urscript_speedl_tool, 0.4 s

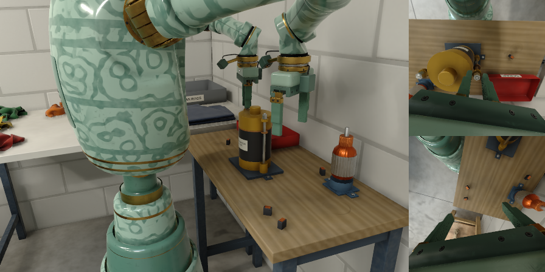R 187 229 691, 0 100 -1, 67 1 74, 110. L 127 259 1013, -1 100 0, -9 0 100, 23. Base. Camera 1243, -2 34 94, 100 4 0

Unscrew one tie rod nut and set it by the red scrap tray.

speedl(in_tool([0.000, 0.000, 0.000, 0.00, 0.00, 0.00]), a=5) # right
rq_move(0) # right
speedl(in_tool([0.000, 0.001, -0.001, 0.01, -0.02, 1.82]), a=5) # left
rq_move(255) # left
set_base([0.000, 0.000, 0.000])
